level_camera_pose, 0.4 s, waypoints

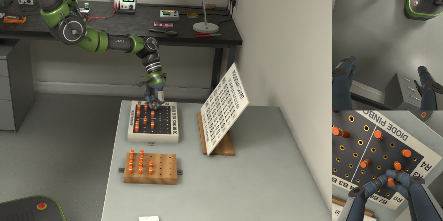R -3 844 1602, 0 100 0, -59 0 81, 0, tips 0 -6 143, 12 5 143, -12 2 143. L -454 756 2269, 0 100 0, -91 0 -41, 126, tips 0 75 145, 12 -74 147, -12 -74 147. Base. Camera 895, 2 47 88, 100 -5 0
R499711651500600500441500581000t500500500i500500500m500500500 L387689817500600500409500459126t500500500i500500500m500500500 B500500500

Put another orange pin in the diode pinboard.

R500709651500600500441500581019t500486503i500514503m500517504
